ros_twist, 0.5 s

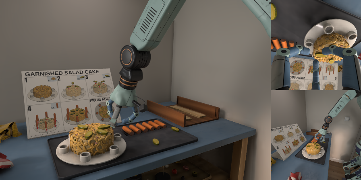R 511 137 102, 32 11 -94, 20 96 18, 35, tips 0 -25 133, 22 13 133, -21 13 132. Base. Camera -111 423 352, 85 -49 -19, -50 -87 1

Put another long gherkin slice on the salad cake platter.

twist: {linear: {x: -0.033, y: -0.189, z: -0.054}, angular: {x: -0.01, y: 0.00, z: -1.23}}
gripper: {position: 0.035}
thumb: {thumb_x: 0.000, thumb_y: 0.000, thumb_z: 0.000}
index: {index_x: 0.000, index_y: 0.000, index_z: 0.000}
middle: {middle_x: 0.000, middle_y: 0.000, middle_z: 0.000}
cmd_vel: {linear: {x: 0.000, y: 0.000}, angular: {z: 0.000}}
